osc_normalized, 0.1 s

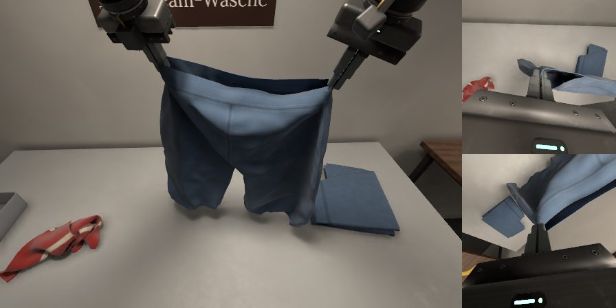R 530 -198 532, 29 14 -95, 41 87 26, 2. L 604 144 532, 41 -15 -90, -23 -97 6, 2. Base. Head 0 42. Camera 134 -1 705, 74 0 -67, 0 -100 0

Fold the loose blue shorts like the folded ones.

[-0.045, -0.025, -0.002, 0.005, 0.021, -0.055, 1.00, 0.049, -0.061, -0.003, 0.015, -0.034, -0.063, 0.98, 0.000, 0.000, 0.000, 0.000, 0.000]
